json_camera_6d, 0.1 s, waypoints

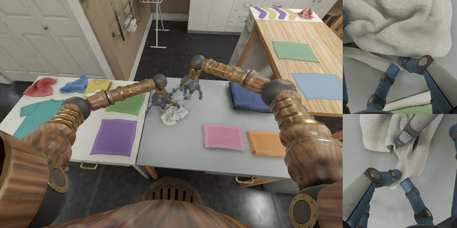R 101 -122 1012, -19 59 79, -9 -81 58, 1, tips 0 -9 178, 115 0 177, 1 12 178, -115 0 177. L -62 -31 1019, 1 52 85, 22 83 -51, 2, tips 0 7 178, 118 0 176, 0 -14 179, -118 0 176. Base. Head 5 58. Camera 1672, 0 -52 -85
{"right": {"position": [0.101, -0.122, 1.012], "rotation": [-0.979, -0.039, -0.201, -0.087, -0.808, 0.583], "gripper": 0.001, "thumb": [0.000, -0.009, 0.178], "index": [0.115, 0.000, 0.177], "middle": [0.001, 0.012, 0.178], "ring": [-0.115, 0.000, 0.177]}, "left": {"position": [-0.062, -0.031, 1.019], "rotation": [0.977, -0.187, 0.108, 0.215, 0.834, -0.508], "gripper": 0.002, "thumb": [0.000, 0.007, 0.178], "index": [0.118, 0.000, 0.176], "middle": [0.000, -0.014, 0.179], "ring": [-0.118, 0.000, 0.176]}, "base": [0.000, 0.000, 0.000], "head": [0.087, 1.013]}

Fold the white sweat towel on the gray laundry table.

{"right": {"position": [0.101, -0.122, 1.012], "rotation": [-0.979, -0.040, -0.201, -0.087, -0.808, 0.583], "gripper": 0.000, "thumb": [0.000, 0.022, 0.155], "index": [0.116, 0.000, 0.177], "middle": [0.000, -0.031, 0.142], "ring": [-0.115, 0.000, 0.177]}, "left": {"position": [-0.062, -0.029, 1.021], "rotation": [0.977, -0.182, 0.113, 0.214, 0.832, -0.512], "gripper": 0.000, "thumb": [0.000, -0.024, 0.154], "index": [0.116, 0.000, 0.177], "middle": [0.000, 0.032, 0.141], "ring": [-0.116, 0.000, 0.177]}, "base": [0.000, -0.001, 0.000], "head": [0.069, 1.015]}
